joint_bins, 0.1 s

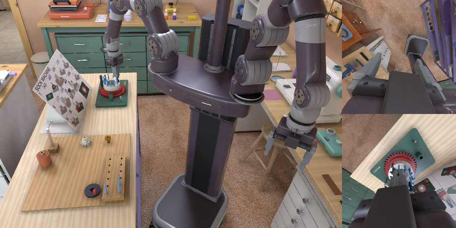R joints 106 36 45 72 0 28 157, -57 -585 967, 0 0 -100, 99 12 0, 4. L joints 43 13 4 130 0 32 -43, 272 388 1154, 0 0 -100, 0 -100 0, 94. Torso joints 869. Base. Camera 924 372 1738, -68 -40 -62, -53 85 3

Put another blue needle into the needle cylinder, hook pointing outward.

128 129 128 127 128 127 128 0 128 128 128 128 128 128 128 255 128 128 128 128
